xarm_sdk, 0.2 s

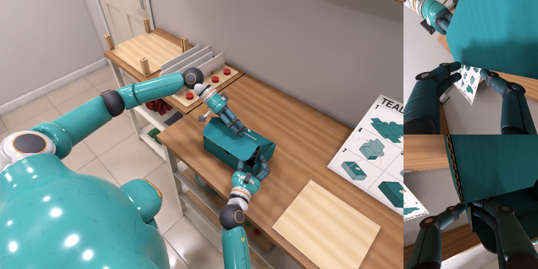R 531 -116 967, 96 27 -2, -27 96 9, 11, tips 0 -18 144, 12 10 147, -12 11 146. L 547 -35 1034, 6 -84 -54, 65 44 -62, 34, tips 0 26 145, 12 -25 146, -12 -25 146. Base. Camera 70 -309 1646, 47 45 -76, 66 -75 -4
right.set_servo_cartesian([530.8, -116.2, 967.4, 100.1, 84.8, 116.0])
right.set_gripper_position(77)
right.move_thumb(0.0, -18.5, 144.3)
right.move_index(11.5, 9.6, 146.5)
right.move_middle(-11.5, 10.6, 146.3)
left.set_servo_cartesian([546.8, -35.2, 1033.6, -131.1, 35.2, 157.6])
left.set_gripper_position(226)
left.move_thumb(0.0, 25.6, 145.4)
left.move_index(11.5, -25.3, 146.5)
left.move_middle(-11.5, -24.8, 146.5)
base.move(0.0, 0.0, 0.0)

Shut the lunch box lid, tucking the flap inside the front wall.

right.set_servo_cartesian([531.0, -116.1, 966.8, 100.9, 84.8, 116.8])
right.set_gripper_position(280)
right.move_thumb(0.0, -34.2, 145.0)
right.move_index(11.5, 25.0, 146.4)
right.move_middle(-11.5, 25.2, 146.2)
left.set_servo_cartesian([546.0, -35.6, 1032.0, -130.9, 34.9, 157.6])
left.set_gripper_position(229)
left.move_thumb(0.0, 25.7, 146.0)
left.move_index(11.5, -25.4, 146.4)
left.move_middle(-11.5, -24.9, 146.4)
base.move(0.0, -0.1, 0.0)
